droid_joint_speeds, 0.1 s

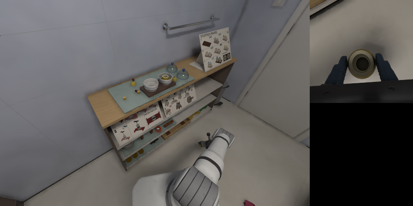R joints 53 107 51 -91 -26 -137, 509 -429 206, 54 1 -84, 0 -100 -1, 51. Torso joints 309. Camera 4 137 1344, 71 -11 -70, -16 -99 0

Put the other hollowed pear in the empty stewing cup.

[0.00, -0.01, 0.02, 0.01, 0.00, -0.01, 0.55, 0.090]
